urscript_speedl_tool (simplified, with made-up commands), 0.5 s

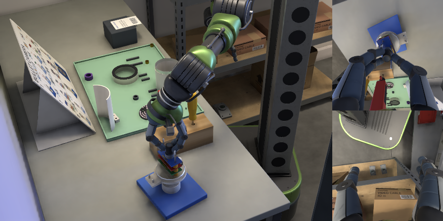R 210 1246 1881, -6 99 -15, -91 -12 -39, 126, tips 0 -75 146, 12 74 147, -12 74 147. L -32 861 908, 3 100 1, -100 4 -9, 14, tips 0 16 146, 12 -15 148, -12 -14 147. Base. Camera 1902, -3 63 77, 100 4 0

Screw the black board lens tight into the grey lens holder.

right: speedl(in_tool([0.000, 0.000, 0.000, 0.00, 0.00, 0.00]), a=5)
right: rq_move(0)
right: set_thumb([0.000, 0.000, 0.000])
right: set_index([0.000, 0.000, 0.000])
right: set_middle([0.000, 0.000, 0.000])
left: speedl(in_tool([0.002, -0.001, -0.001, -0.02, -0.04, -1.20]), a=5)
left: rq_move(239)
left: set_thumb([0.000, -0.011, -0.002])
left: set_index([0.000, 0.012, -0.003])
left: set_middle([0.000, 0.007, -0.001])
set_base([0.000, 0.000, 0.000])
